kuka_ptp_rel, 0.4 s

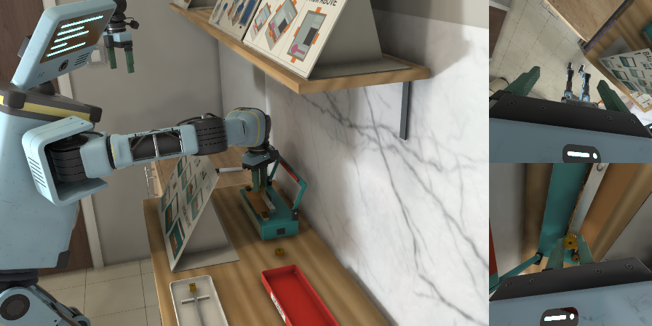R joints 118 33 -110 62 -78 77 -68, 629 -294 93, 0 0 -100, -99 -10 0, 24. L joints 148 34 -85 86 -60 115 -120, 451 192 456, 0 0 -100, 0 -100 0, 110. Torso joints 437. Base. Camera -401 -1426 799, 60 70 -38, 74 -67 -5

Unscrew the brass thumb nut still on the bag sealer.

R: PTP_REL {A1 -1.86, A2 0.59, A3 3.99, A4 -0.24, A5 -2.51, A6 1.56, A7 -51.09}
R: GRIP(0.3)
L: PTP_REL {A1 -0.03, A2 -0.02, A3 -0.01, A4 -0.06, A5 -0.03, A6 0.00, A7 -0.04}
